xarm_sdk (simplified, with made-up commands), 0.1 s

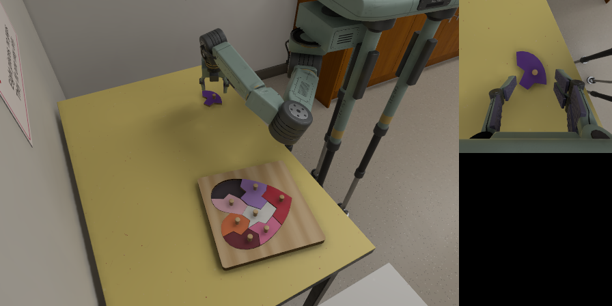R 519 -136 82, -12 -36 -93, -95 32 0, 70. Base. Camera 847 837 794, -26 -64 -73, -93 36 2
arm.set_servo_cartesian([518.6, -136.3, 82.1, -180.0, -22.1, -108.5])
arm.set_gripper_position(499)
base.move(0.0, 0.0, 0.0)

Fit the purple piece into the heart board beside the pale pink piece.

arm.set_servo_cartesian([519.6, -136.7, 79.1, -180.0, -22.2, -108.3])
